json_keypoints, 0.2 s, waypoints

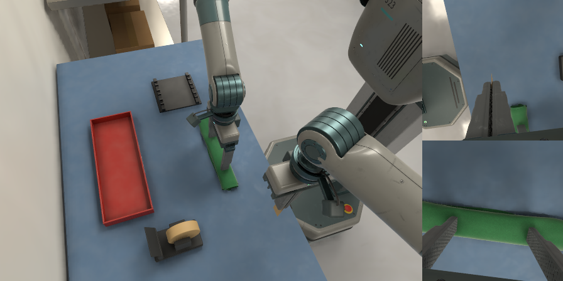R 568 22 27, 0 0 -100, 0 -100 0, 110. L 511 271 173, 0 0 -100, 100 0 0, 2. Base. Camera 755 428 756, -20 -51 -84, -95 30 5
{"right": {"points": [567.6, 22.5, 146.9, 567.8, 87.3, 26.9, 568.2, -42.5, 27.0]}, "left": {"points": [511.2, 271.0, 292.6, 522.2, 270.8, 172.6, 500.6, 270.8, 172.6]}, "base": [0.0, 0.0, 0.000]}

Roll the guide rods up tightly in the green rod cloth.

{"right": {"points": [586.0, 21.7, 141.0, 585.8, 86.5, 20.9, 586.2, -43.4, 21.0]}, "left": {"points": [512.0, 271.0, 292.4, 522.1, 270.8, 172.5, 502.1, 270.8, 172.4]}}
